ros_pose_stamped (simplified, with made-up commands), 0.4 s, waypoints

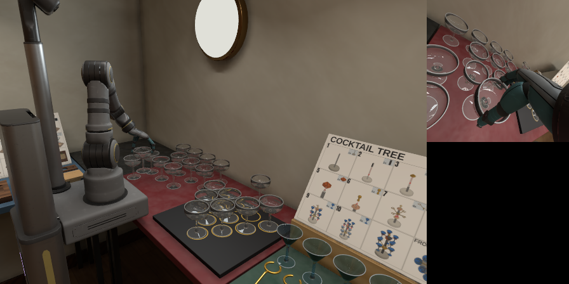R 319 223 992, 0 0 -100, 82 -57 0, 77, tips 13 -8 104, 18 81 105, 3 81 105. Base. Camera -242 -945 1447, 61 73 -31, 77 -64 2
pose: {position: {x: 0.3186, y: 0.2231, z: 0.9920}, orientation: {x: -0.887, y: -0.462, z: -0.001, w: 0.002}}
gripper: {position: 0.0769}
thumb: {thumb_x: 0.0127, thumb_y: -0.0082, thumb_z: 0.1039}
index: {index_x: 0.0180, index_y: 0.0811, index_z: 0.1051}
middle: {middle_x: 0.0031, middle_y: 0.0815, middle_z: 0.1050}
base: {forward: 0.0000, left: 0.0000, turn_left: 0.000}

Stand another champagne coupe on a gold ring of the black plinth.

pose: {position: {x: 0.3513, y: 0.1624, z: 1.0597}, orientation: {x: -0.908, y: -0.419, z: -0.002, w: 0.000}}
gripper: {position: 0.0621}
thumb: {thumb_x: 0.0135, thumb_y: 0.0299, thumb_z: 0.1054}
index: {index_x: 0.0170, index_y: 0.0579, index_z: 0.1046}
middle: {middle_x: 0.0043, middle_y: 0.0673, middle_z: 0.1046}
base: {forward: 0.0002, left: 0.0003, turn_left: 0.000}
